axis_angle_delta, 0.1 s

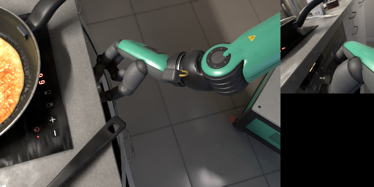R 605 647 806, 36 67 -65, 87 -50 -4, 10, tips 21 37 153, 24 80 154, 9 54 87. Camera 399 822 1406, 20 -32 -92, -82 -58 2

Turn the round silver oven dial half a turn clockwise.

position: 0.1 -0.1 0.0; rotation: 0.61 0.80 0.00 6.1; gripper: 0.0; thumb: 0.2 2.1 -0.6; index: 0.3 -2.3 -0.7; middle: 0.0 0.0 -0.4
